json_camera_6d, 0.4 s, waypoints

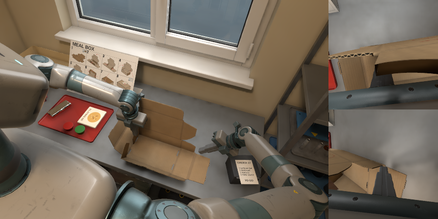R 181 198 1086, -62 34 71, 70 65 30, 0. L -140 113 1097, 1 57 82, 94 29 -21, 0. Base. Camera 968, 5 -68 -73
{"right": {"position": [0.181, 0.198, 1.086], "rotation": [0.359, -0.678, 0.641, 0.696, 0.652, 0.301], "gripper": 0.000}, "left": {"position": [-0.140, 0.113, 1.097], "rotation": [0.354, -0.772, 0.528, 0.935, 0.285, -0.210], "gripper": 0.000}, "base": [0.000, 0.000, 0.000]}

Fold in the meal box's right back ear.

{"right": {"position": [0.149, 0.166, 1.116], "rotation": [0.356, -0.675, 0.646, 0.680, 0.661, 0.317], "gripper": 0.000}, "left": {"position": [-0.141, 0.121, 1.107], "rotation": [0.354, -0.765, 0.538, 0.935, 0.282, -0.214], "gripper": 0.000}, "base": [0.000, 0.000, 0.000]}
